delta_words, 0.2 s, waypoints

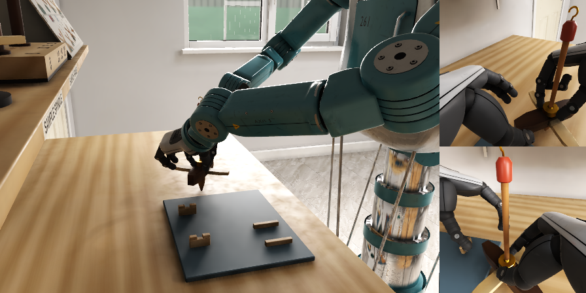R -42 314 814, 11 76 -65, -99 0 -16, 11, tips 15 28 124, 15 63 125, 6 45 63. L -61 299 753, 20 80 57, 95 0 -32, 58, tips 15 -13 124, 24 -87 125, 7 -86 125. Base. Camera 388, 0 33 95, 100 -1 0

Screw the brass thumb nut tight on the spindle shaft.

R right 0 close 11t500508498i501492498m500500500 L right 3 down 13 away 10 tipaway 0 close 14t500496500i500512500m500511500
